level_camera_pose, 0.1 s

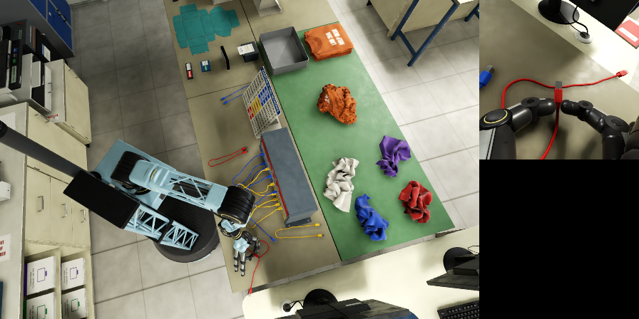R 3 1632 58, 49 70 -52, -60 -15 -78, 6, tips 0 -17 159, 30 126 155, 0 12 161, -30 126 155. Camera 1659, -5 93 37, 100 5 0
R501908264549570448440485422006t500500500i500500500m500500500r500500500

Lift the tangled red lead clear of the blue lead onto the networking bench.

R499908264545570444433485427000t500510494m500485491
